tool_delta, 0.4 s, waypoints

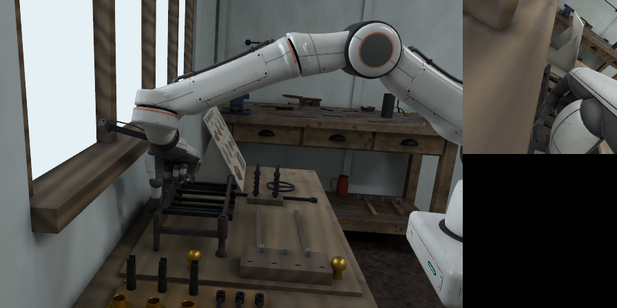R -150 372 950, -7 99 10, 18 -8 98, 0, tips 25 51 154, 26 80 156, 9 65 89, -14 61 79, -31 59 72. Base. Camera 481, 1 26 97, 100 -5 0

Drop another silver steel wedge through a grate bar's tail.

R500503502500500500499t502514494i502487493m500499501r500500500l501500500 B500500500
